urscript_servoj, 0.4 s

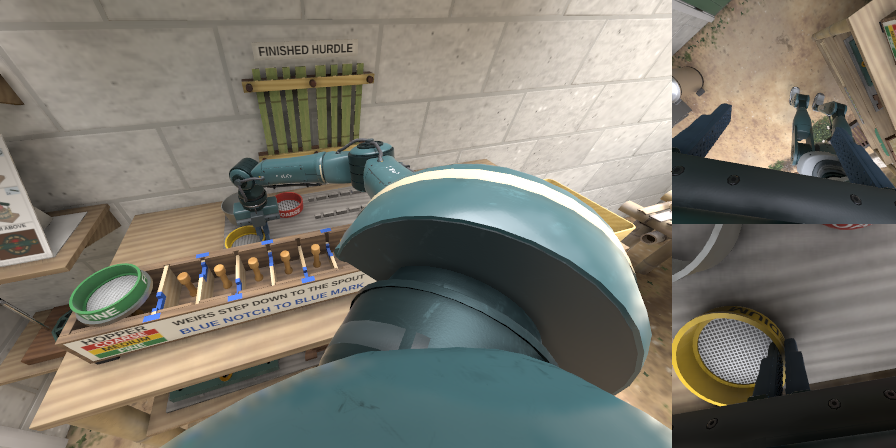R joints 67 55 -79 73 -100 79 60, 513 -398 37, -1 0 -100, -67 -74 1, 5. L joints 154 58 -115 100 -53 114 -138, 347 316 466, 0 0 -100, 0 -100 0, 110. Torso joints 448. Base. Head -59 42. Camera 72 -72 542, 38 -64 -67, -86 -51 0
servoj([1.1649, 0.9571, -1.3805, 1.2811, -1.7510, 1.3763, 1.0554]) # right
rq_move(243) # right
servoj([2.6831, 1.0166, -2.0128, 1.7380, -0.9295, 1.9968, -2.4069]) # left
rq_move(0) # left
set_torso([0.448])
set_base([0.000, 0.000, 0.0000])
set_head([-1.0309, 0.7328])

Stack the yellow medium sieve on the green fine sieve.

servoj([1.1803, 0.9671, -1.3751, 1.2988, -1.7475, 1.3986, 1.0621]) # right
rq_move(255) # right
servoj([2.6837, 1.0178, -2.0127, 1.7389, -0.9296, 1.9971, -2.4068]) # left
set_base([0.000, 0.000, 0.0001])
